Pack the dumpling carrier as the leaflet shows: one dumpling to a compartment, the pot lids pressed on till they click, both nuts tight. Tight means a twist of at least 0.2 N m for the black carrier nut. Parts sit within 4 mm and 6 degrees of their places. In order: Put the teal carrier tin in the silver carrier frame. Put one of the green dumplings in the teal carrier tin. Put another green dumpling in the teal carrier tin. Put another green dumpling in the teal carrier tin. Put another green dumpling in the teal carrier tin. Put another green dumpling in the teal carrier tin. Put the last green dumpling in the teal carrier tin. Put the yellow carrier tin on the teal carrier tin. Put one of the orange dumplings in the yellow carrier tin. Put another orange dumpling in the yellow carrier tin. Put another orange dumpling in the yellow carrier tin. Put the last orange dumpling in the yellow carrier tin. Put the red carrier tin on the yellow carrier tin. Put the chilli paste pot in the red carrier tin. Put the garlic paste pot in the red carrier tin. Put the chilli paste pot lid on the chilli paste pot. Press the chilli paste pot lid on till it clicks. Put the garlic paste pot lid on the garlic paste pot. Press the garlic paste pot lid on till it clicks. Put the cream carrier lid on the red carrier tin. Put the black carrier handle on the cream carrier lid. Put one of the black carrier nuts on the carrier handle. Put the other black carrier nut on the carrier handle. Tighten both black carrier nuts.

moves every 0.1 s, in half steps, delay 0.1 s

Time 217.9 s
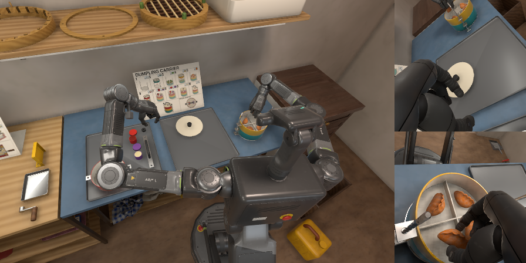C551 R602721460506599511453512412013t515526624i515564625m506544571r490541562l479540557e648671414 L455680403500600500410500457019t515477624i515430625m506456574r490460566l478460559e436665327

R500530498
R502518496
hold
hold
hold
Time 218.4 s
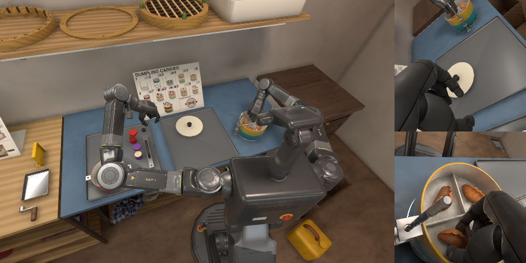C551 R602728460506599511453512412013t515526624i515564625m506544571r490541562l479540557e647674414 L455680403500600500410500457019t515477624i515430625m506456574r490460566l478460559e436665327

Rt500502500i500499500
Rt501500500i500499500
Rt500499500i500501500
Rt500498500i500502500
Rt500498500i500503500
Ri500504500m500500501r500500501
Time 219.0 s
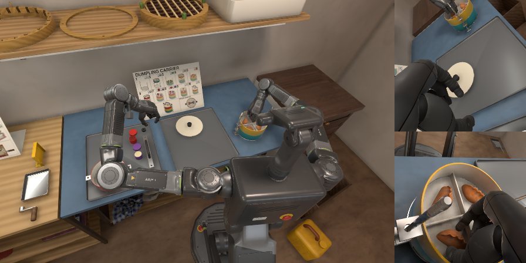C551 R602728460505599511453512412016t516524624i515566625m506544571r490541562l479540557e647674414 L455680403500600500410500457019t515477624i515430625m506456574r490460566l478460559e436665327

Rt499500500m500500502r500500502l500500502
hold
Rm500500502r500500502
Rl500499501
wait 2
R502476498
R502454498
R498432496e500464504
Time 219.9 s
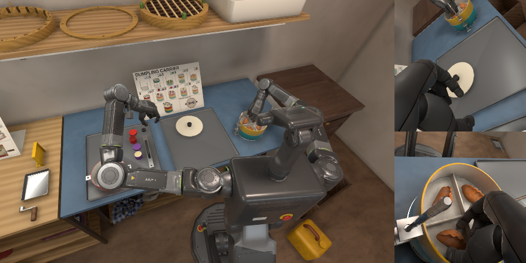C551 R602727460506599511453512412018t515524624i515569625m506543573r490541565l479539559e647674414 L455680403500600500410500457019t515477624i515430625m506456574r490460566l478460559e436665327

R491430485496500502500e498464502
R467436457483500509500i499501500m500500501r500500501e498478500
R445452432473500514500
R443470428473500516500
R454478440477500512500
